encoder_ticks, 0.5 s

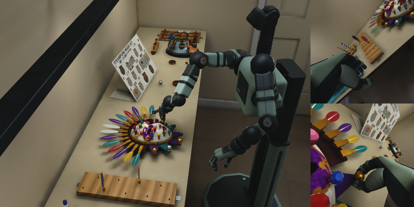R joints 112 -18 31 73 71 -31 70, 517 -117 61, 0 0 -100, 10 -99 0, 19, tips 12 22 105, 20 54 105, 5 53 105, -8 36 47. L joints 159 10 -70 123 -57 -17 -49, 353 439 240, 0 0 -100, -98 18 0, 27, tips 13 -20 104, 18 -58 105, 3 -59 105, -10 -59 102. Torso joints 772. Base. Camera 708 1356 1249, -8 -80 -59, -99 11 -1
3320,1842,2396,2882,2860,1700,2849,19,12,22,105,20,54,105,5,53,105,-8,36,47,3852,2157,1251,3448,1402,1850,1492,27,13,-20,104,18,-58,105,3,-59,105,-10,-59,102,772,0,0,2048

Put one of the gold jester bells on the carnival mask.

3470,1974,2365,3269,2535,2172,2484,37,12,15,105,20,64,105,5,66,105,-8,34,52,3852,2157,1252,3447,1402,1850,1494,26,13,-19,104,18,-59,105,3,-59,105,-10,-59,103,772,0,0,2048
